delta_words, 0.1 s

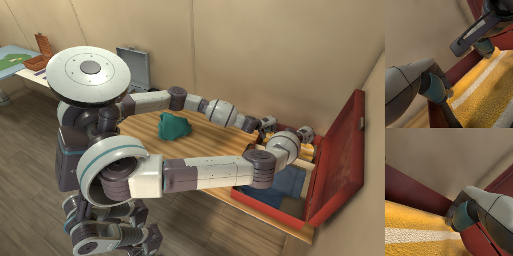R 647 957 892, 45 88 13, 74 -45 51, 0, tips 21 52 151, 25 70 154, 5 67 153. L 467 954 994, 37 89 25, -74 45 -51, 0, tips 24 -52 151, 25 -73 155, 6 -64 152. Base. Camera 1006, -3 67 74, 100 4 0

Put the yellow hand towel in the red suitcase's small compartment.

R down 1 tipaway 0t505530486i504476490m501491495 L left 1 down 2 away 1 tipaway 0t502471486i504527488m500506497 B500500500
